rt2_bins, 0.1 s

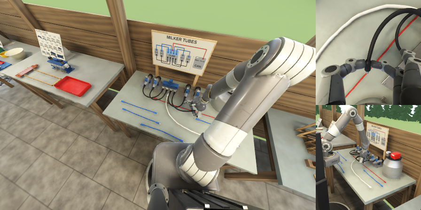R 479 -119 87, 6 18 -98, 95 30 11, 11, tips 0 -19 157, 30 95 176, 0 15 159, -30 95 176. Base. Head 2 56. Camera 11 159 863, 56 2 -83, 3 -100 0

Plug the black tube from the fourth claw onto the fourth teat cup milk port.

0 136 123 126 134 116 155 255 128 128 128 128 128 128 128 128 128 128 128 128 128 128 128 128 128
